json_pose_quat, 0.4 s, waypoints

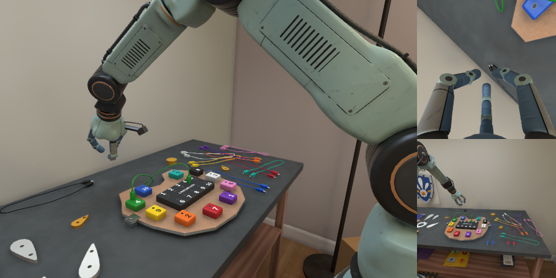R 665 -23 904, 50 -26 -83, -6 94 -33, 25, tips 0 -20 146, 18 10 146, -18 10 146. Base. Camera 32 391 1143, 53 -80 -27, -83 -56 3
{"arm": {"position": [0.665, -0.023, 0.904], "rotation": [0.248, -0.072, 0.954, -0.155], "gripper": 0.025, "thumb": [0.000, -0.020, 0.146], "index": [0.018, 0.010, 0.146], "middle": [-0.018, 0.010, 0.146]}, "base": [0.000, 0.000, 0.000]}

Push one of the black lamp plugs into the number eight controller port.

{"arm": {"position": [0.715, 0.005, 0.864], "rotation": [0.182, -0.251, 0.914, -0.262], "index": [0.017, 0.010, 0.146]}}
